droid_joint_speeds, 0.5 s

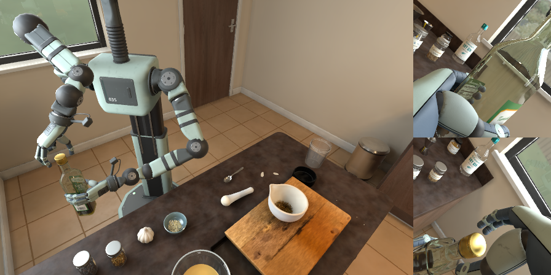R joints 145 -3 55 103 70 -19 38, 484 -53 275, 0 1 -100, 82 -57 0, 57, tips 12 4 104, 20 74 105, 5 74 105, -8 34 56. L joints 45 34 88 99 -30 3 -39, 482 -64 116, 3 -100 5, -100 -3 0, 55, tips 13 -5 105, 17 -73 105, 3 -71 106, -11 -73 102. Torso joints 832. Camera 953 463 794, -78 -8 -62, -13 99 3

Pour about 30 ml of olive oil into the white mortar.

[0.00, 0.00, 0.00, 0.00, 0.00, 0.00, 0.00, 0.29, 0.000, 0.000, 0.000, 0.000, 0.000, 0.000, 0.000, 0.000, 0.000, 0.000, 0.000, 0.000, 0.00, 0.00, 0.00, 0.00, 0.00, 0.00, 0.00, 0.50, 0.000, 0.000, 0.000, 0.000, 0.000, 0.000, 0.000, 0.000, 0.000, 0.000, 0.000, 0.000, 0.000]
